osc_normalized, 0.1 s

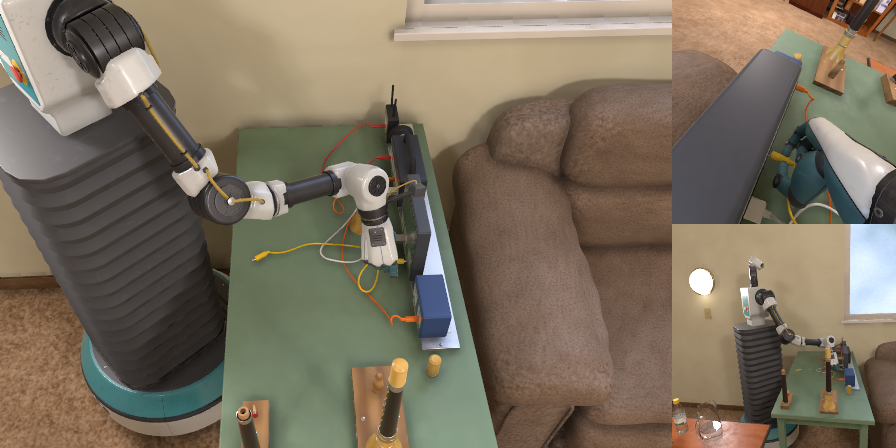R 354 -575 799, 36 -2 -93, -66 -71 -24, 0, tips 18 35 106, 19 57 108, 7 45 63, -10 43 56, -22 42 51. Base. Camera -334 -1082 1922, 46 46 -76, 72 -69 1

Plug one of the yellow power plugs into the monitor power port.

[-0.004, 0.004, 0.006, 0.000, 0.000, 0.000, 1.00, 0.000, 0.000, 0.000, 0.000, 0.000, 0.000, 0.000, 0.000, 0.000, 0.000, 0.000, 0.000, 0.000, 0.000, 0.000, 0.000, 0.000, 0.000]
